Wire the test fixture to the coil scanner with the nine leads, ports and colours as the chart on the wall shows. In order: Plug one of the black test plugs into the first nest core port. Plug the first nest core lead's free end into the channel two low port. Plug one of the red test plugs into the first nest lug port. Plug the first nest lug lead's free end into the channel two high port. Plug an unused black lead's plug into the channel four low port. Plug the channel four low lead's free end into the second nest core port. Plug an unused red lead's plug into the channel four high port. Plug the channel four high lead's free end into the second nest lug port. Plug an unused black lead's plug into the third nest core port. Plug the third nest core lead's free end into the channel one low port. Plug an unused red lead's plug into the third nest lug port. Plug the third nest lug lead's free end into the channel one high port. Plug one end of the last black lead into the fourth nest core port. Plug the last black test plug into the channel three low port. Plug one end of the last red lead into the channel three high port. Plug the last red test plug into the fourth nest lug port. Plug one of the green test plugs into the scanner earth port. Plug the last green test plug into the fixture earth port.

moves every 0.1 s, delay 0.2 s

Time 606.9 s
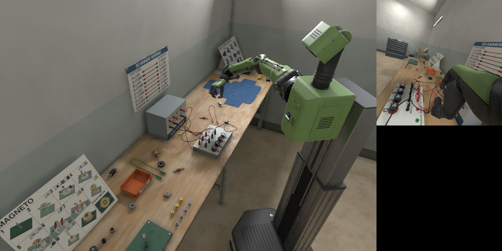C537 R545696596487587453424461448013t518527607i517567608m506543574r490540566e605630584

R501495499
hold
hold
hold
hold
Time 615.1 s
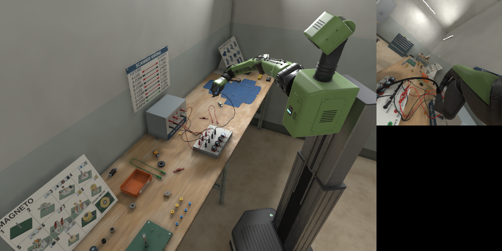C537 R537690595460583461448445435001t517535606i518557608m506545562r490543556e606630583

R466469485496502500500
R469473487497502501500
R474476488498502501500t502511494i502489493
R480481491498502501500t502513493i502488492
R485486493499502502500t501509495i501491494
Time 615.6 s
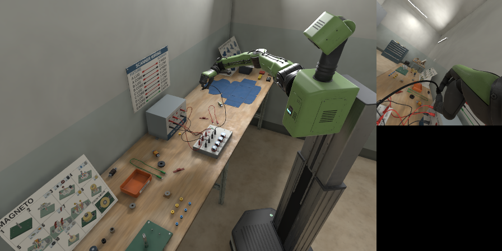C537 R519673587461580455446440440001t517535606i519557609m506545562r490543556e600623584

R491492496
hold
Ri502491495
hold
hold
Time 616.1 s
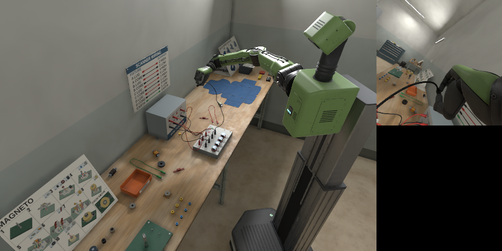C537 R514668584458579455446439442001t517535606i518557608m506545562r490543556e600622584

hold
R500503500e500504500
R500510500e500510500
R500517500e500517500
R500523500e500521500
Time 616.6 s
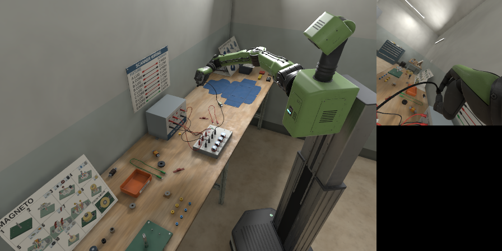C537 R514669584458579455446439442001t517535606i519557608m506545562r490543556e600624584

R500527500e501524500
R500526500e501524500
R500523500e500523500
R499522500e500522500
R499522500e500522500
